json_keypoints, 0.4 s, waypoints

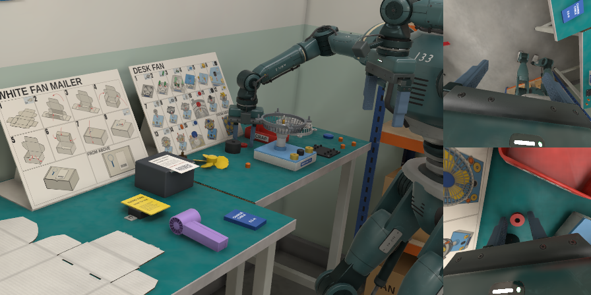R 350 -509 13, -1 0 -100, -95 32 1, 42. L 329 256 345, 0 0 -100, 0 -100 0, 110. Base. Camera 1019 1368 679, -29 -90 -33, -96 28 8
{"right": {"points": [351.0, -508.3, 132.7, 379.3, -518.6, 12.5, 320.8, -499.1, 12.9]}, "left": {"points": [328.8, 256.1, 464.6, 328.8, 191.0, 344.6, 328.7, 321.0, 344.6]}, "base": [0.0, 0.0, 0.000]}

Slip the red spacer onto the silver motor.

{"right": {"points": [351.1, -508.0, 133.0, 360.5, -512.0, 12.9, 340.0, -505.1, 13.1]}, "base": [-0.1, -0.5, 0.001]}
